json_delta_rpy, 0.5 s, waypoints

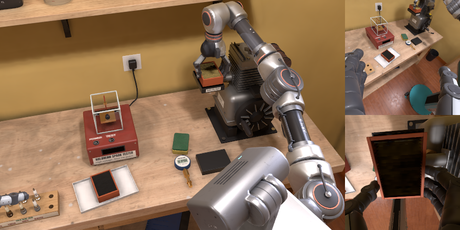R 694 -425 1199, -1 0 -100, -34 -94 1, 75, tips 0 -49 145, 23 44 146, 0 44 147, -23 44 147. L 454 377 1364, 34 -81 -48, -87 -46 16, 126, tips 0 76 145, 23 -74 147, 0 -74 147, -23 -74 147. Base. Camera -160 318 2012, 62 -41 -68, -56 -83 -1

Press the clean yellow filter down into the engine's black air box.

{"right": {"position": {"x": 0.6, "y": 0.0, "z": -13.1}, "grip": 0.48, "thumb": {"thumb_x": 0.0, "thumb_y": 15.8, "thumb_z": -1.4}, "index": {"index_x": 0.0, "index_y": -8.7, "index_z": -0.6}, "middle": {"middle_x": 0.0, "middle_y": -8.9, "middle_z": -0.2}, "ring": {"ring_x": 0.0, "ring_y": -8.6, "ring_z": -0.2}}, "left": {"position": {"x": 0.1, "y": 0.0, "z": 0.0}}}
